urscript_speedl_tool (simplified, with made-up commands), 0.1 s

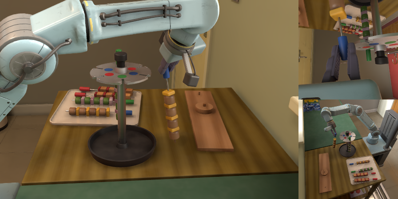R 42 259 740, -27 81 52, -82 8 -56, 14. Base. Camera 510, 1 42 91, 100 -2 0

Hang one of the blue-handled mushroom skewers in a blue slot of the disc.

speedl(in_tool([-0.034, 0.056, -0.021, 0.01, -0.40, 0.32]), a=5)
rq_move(255)
set_base([0.000, 0.000, 0.00])
